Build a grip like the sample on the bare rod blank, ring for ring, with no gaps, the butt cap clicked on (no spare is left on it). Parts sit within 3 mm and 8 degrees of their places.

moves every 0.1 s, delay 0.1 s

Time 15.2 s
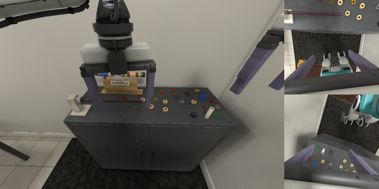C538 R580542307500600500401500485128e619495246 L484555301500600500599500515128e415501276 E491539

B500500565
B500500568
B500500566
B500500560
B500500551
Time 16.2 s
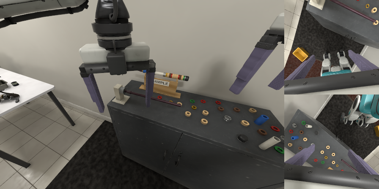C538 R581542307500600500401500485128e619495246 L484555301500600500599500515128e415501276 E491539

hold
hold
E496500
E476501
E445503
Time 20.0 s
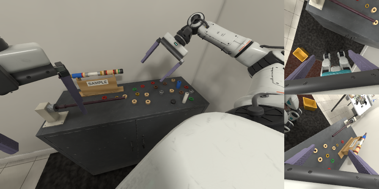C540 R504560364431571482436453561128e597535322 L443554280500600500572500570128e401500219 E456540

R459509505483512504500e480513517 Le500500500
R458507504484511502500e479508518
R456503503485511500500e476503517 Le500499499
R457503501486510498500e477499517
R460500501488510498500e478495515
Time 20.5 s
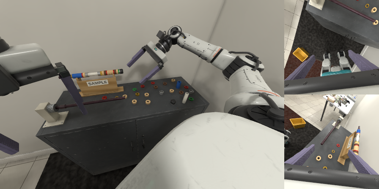C540 R481564366426563477452474584128e584540332 L443554280500600500572500570128e402500219 E456540

R463499500489509497500e478491512 Le500500500
R466497501491509496500e478489510
R469496502493509496500e480487508
R473496502494509496500e483484506
R476494503496509496500e482483506
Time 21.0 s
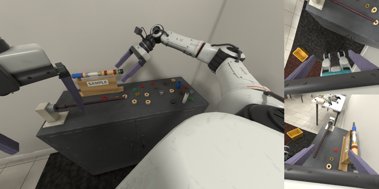C540 R463562367426564478466493594128e572533338 L443554280500600500572500570128e402500219 E456540

R480494505497509496500e483483505
R483494506498508496500e487483502
R486493506499508496500e488483501
R489493506499507497500e490485500
R492494506499506498500e492488500
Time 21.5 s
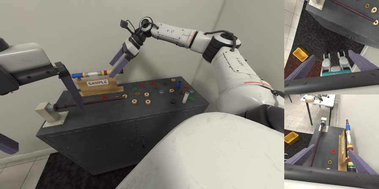C540 R454558370429569486481499598128e564524339 L443554280500600500572500570128e402500219 E456540

R494495505500505498500e495489499
R496496504500504498500e497490498
R497496503500503499500
R498498503500502500500
hold
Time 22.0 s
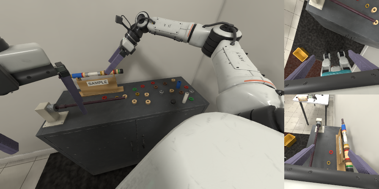C540 R451556372430571491488500599128e562520339 L443554280500600500572500570128e402500219 E456540

R500500500
hold
hold
R500509500499508497460
R500521501498518495460
R500536502497526493460
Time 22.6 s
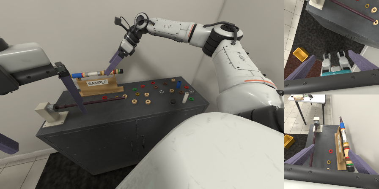C540 R451561372432573499501502600127e563519338 L443554280500600500572500570128e402500219 E456540

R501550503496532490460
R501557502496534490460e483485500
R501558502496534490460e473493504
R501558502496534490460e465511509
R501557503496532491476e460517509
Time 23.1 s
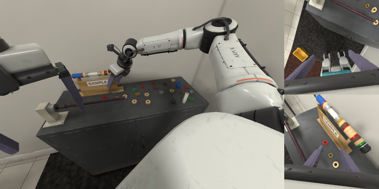C540 R452592373457586529560503580047e553517340 L443554280500600500572500570128e401500219 E456540

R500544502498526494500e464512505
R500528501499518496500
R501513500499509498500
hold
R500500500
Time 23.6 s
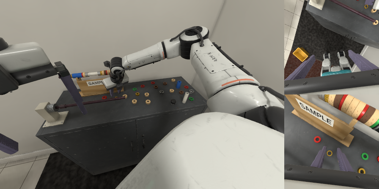C540 R452605374473589536580500560041e541521341 L443554280500600500572500570128e402500219 E456540

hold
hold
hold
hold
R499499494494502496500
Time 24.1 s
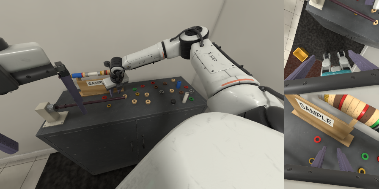C540 R452605374472589536580500560041e541521341 L443554280500600500572500570128e402500219 E456540

R497498486488505492500
R493497475482507489500
R491496466477508486500
R489497462475508485500
R490501463476508486500
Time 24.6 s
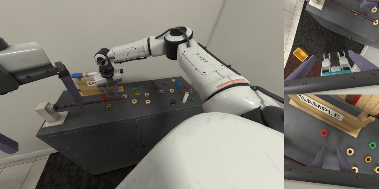C540 R448604359496600504587501549041e522522338 L443554280500600500572500570128e402500219 E456540

R493506473481507489500
R496508486487504493500
R499506495494502496500
R500502499
hold
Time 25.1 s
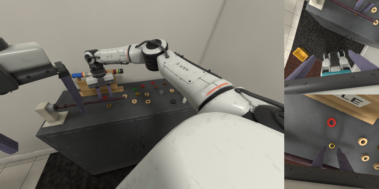C540 R446606351508598482591500542041e508529334 L443554280500600500572500570128e402500219 E456540

hold
hold
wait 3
R500500501
hold
hold
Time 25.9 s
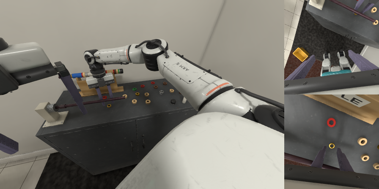C540 R446606352508598483591500542041e509529334 L443554280500600500572500570128e402500219 E456540

hold
R500510499
R500519498
R500516499
R500508500
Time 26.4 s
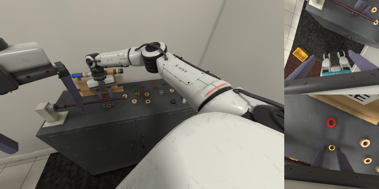C540 R446612351508598483591500542041e508531334 L443554280500600500572500570128e402500219 E456540

R500505500
R500504500500500500460
hold
hold
hold
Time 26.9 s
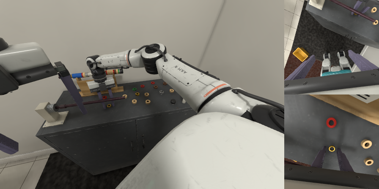C540 R445613351508598483591500542029e508532334 L443554280500600500572500570128e401500219 E456540

R502504501
hold
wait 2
R498494512500499502500
R495485523502497505500
R498475527505492514500
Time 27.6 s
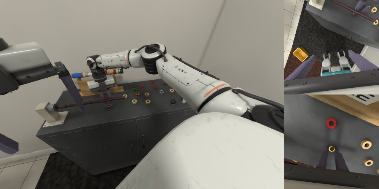C540 R445611355506598483590502543023e508531334 L443554280500600500572500570128e402500219 E456540

R504469527508488522500
R513470520508486527500
R519475510508485527500
R523478502508485527500e586502504
R527479495508484529500
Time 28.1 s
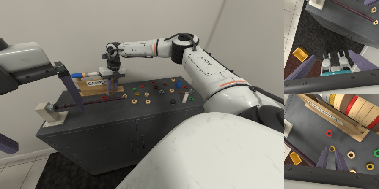C540 R451596365466594495570529566023e549526342 L443554280500600500572500570128e401500219 E456540

R532482491509483530500
R534486487509482531500
R531490485508483530500
R526494486507485526500
R522497487507487522500
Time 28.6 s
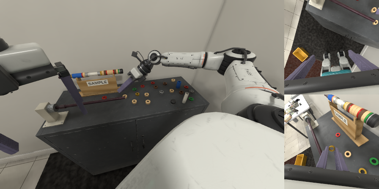C540 R467588359422562492524542588023e588538329 L443554280500600500572500570128e401500219 E456540

R519500488507488520500
R514504488507488520500
R511507488506489520500
R508508489506490519500
R502512491506491516500
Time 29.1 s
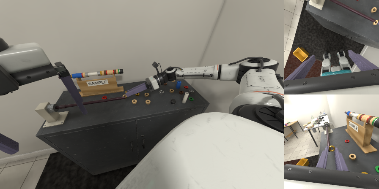C540 R476590352407531479490533594023e594541325 L443554280500600500572500570128e402500219 E456540

R496514493504494512500
R496509497502497506500
hold
hold
R500500500
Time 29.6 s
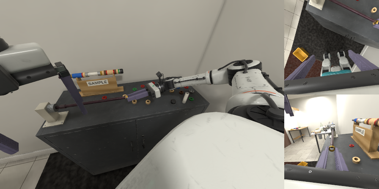C540 R476594350405518473478526594023e590543328 L443554280500600500572500570128e402500219 E456540

hold
R498500499
R495500498
R493500498
R492500498
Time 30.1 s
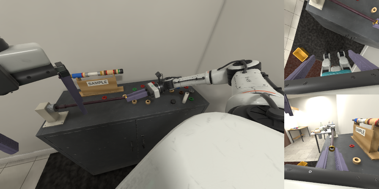C540 R474594350405518473478526594023e589543328 L443554280500600500572500570128e402500219 E456540

R490500498
R486500497
R486501496
hold
R489502497
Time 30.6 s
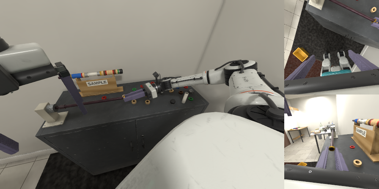C540 R471594349405518473478526594023e587544329 L443554280500600500572500570128e401500219 E456540

hold
R490501497
R499501499
R511501502
R518496505499502496500
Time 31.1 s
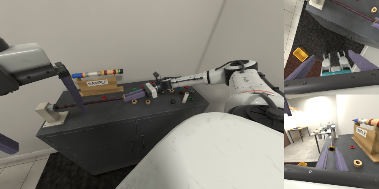C540 R473594349405518473478526594023e589544329 L444554280500600500572500570128e402500219 E456540

R519487508497505491500 L502499500
R507483510495507486500
R494488511494509482500
R487492512494510481500
R485494512494511480500
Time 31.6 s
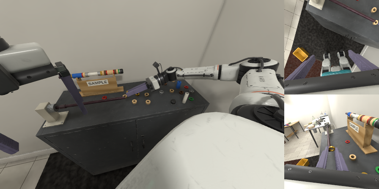C540 R474587355411542483500537593023e594540325 L444554280500600500572500570128e402500219 E456540

R483498512493512479500
R480501513493513479500
R477504514492513477500
R472507515491516473500e444482529
R468511514491518469500
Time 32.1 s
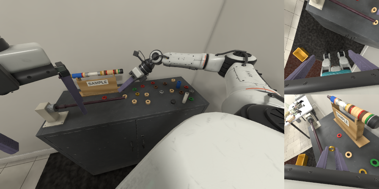C540 R462588361434574493539542582023e575536336 L443554280500600500572500570128e401500219 E456540

R467514511491518468500
R470518506491518469500
R475520500491517471500
R479522494491516473500
R486529482491515472500
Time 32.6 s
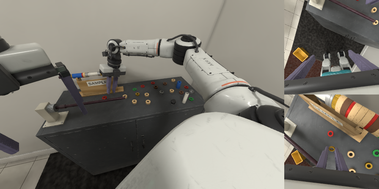C540 R446598364482598491580520556023e527527341 L443554280500600500572500570128e402500219 E456540

R493533471492514473500
R500526470495510482500
R505518477498504492500
R506512488499501498500
R502509496
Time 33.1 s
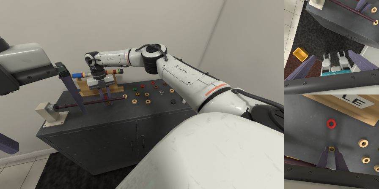C540 R446610351509598483591499542023e509533335 L443554280500600500572500570128e401500219 E456540

R500507499
R499505500
R500504500
R500503500
hold
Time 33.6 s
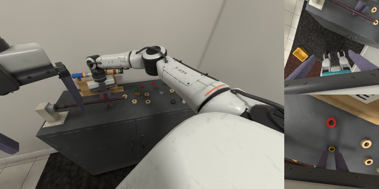C540 R446613351508598483591500542023e509534335 L443554280500600500572500570128e402500219 E456540

R500501500500500500518
hold
hold
hold
hold
hold
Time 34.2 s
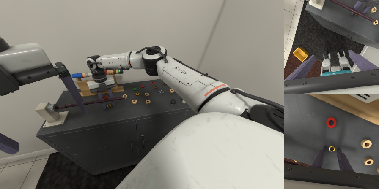C540 R446613351508598483591500542041e509534335 L443554280500600500572500570128e402500219 E456540

R500499501
R500494501
R500488500
R500485499
R500486499
R500492500
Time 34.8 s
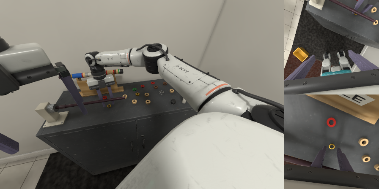C540 R446607351508598483591500542041e509531335 L443554280500600500572500570128e402500219 E456540

hold
hold
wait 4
R500500499
hold
hold
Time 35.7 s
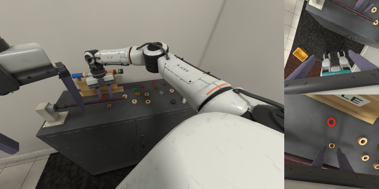C540 R446606351508598483591500542041e509531335 L443554280500600500572500570128e402500219 E456540

hold
R500509501
R500517501
R500516500
R499511500500500500460
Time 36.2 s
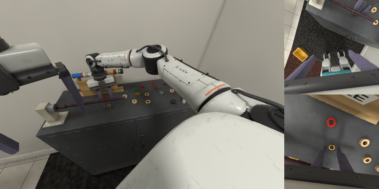C540 R446612351508598483591500542041e509534335 L444554280500600500572500570128e402500219 E456540

hold
R500502500
hold
hold
hold
R501501501500500500500
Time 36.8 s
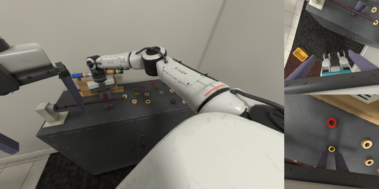C540 R446613351508598483591500542023e509534335 L443554280500600500572500570128e402500219 E456540

hold
hold
hold
R496493511501499502500
R494484522502497506500
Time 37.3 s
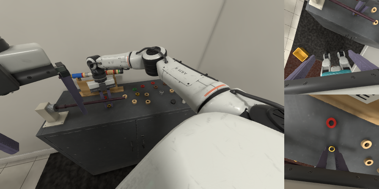C540 R445612353507598483590501543023e508534335 L443554280500600500572500570128e402500219 E456540

R498476526505492514500
R504471527508488522500
R512470520508486527500e576485520
R519475510508486527500
R523478501508485527500
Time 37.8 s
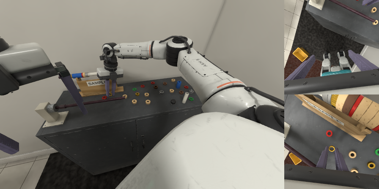C540 R449597365470595495573526563023e540528342 L443554280500600500572500570128e402500219 E456540

R528480495508483529500
R532482492509483530500
R533486488509483530500
R531489485508483529500
R526494486507485525500
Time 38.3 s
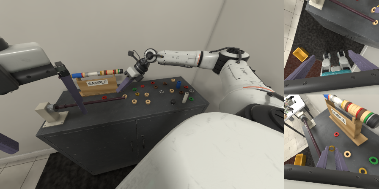C540 R466588360425566493529542586023e584538332 L443554280500600500572500570128e401500219 E456540

R521497488507487522500
R518500488506488521500
R515504488506488520500
R512507488507489520500
R508508488507489520500
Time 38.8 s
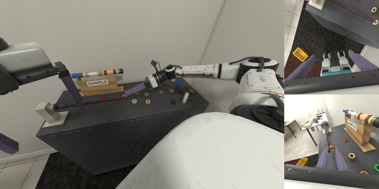C540 R476589353408534481493535594023e594540324 L443554280500600500572500570128e402500219 E456540

R502511491506491516500
R496514494504494512500
R496509496502497506500
R499503499
hold
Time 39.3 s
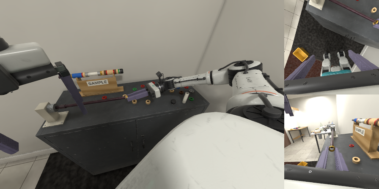C540 R476594350405518473478526594023e590544327 L443554280500600500572500570128e402500219 E456540

R500500500
hold
R497500499
R493500498
R492500498
R492500498
